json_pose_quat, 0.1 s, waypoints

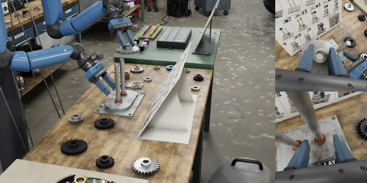R 444 -7 87, 71 -9 -70, -13 -99 0, 54. L 496 103 260, 51 -52 -69, -71 -70 0, 33. Base. Camera 941 -1332 734, -25 87 -43, 96 26 -2
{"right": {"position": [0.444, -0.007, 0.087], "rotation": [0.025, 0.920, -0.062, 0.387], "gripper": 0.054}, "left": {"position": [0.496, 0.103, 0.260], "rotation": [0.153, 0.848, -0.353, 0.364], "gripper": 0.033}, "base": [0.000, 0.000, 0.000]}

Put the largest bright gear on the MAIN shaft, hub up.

{"right": {"position": [0.431, -0.058, 0.142], "rotation": [0.026, 0.940, -0.070, 0.333]}, "left": {"position": [0.475, 0.072, 0.257], "rotation": [0.155, 0.845, -0.355, 0.369], "gripper": 0.000}}
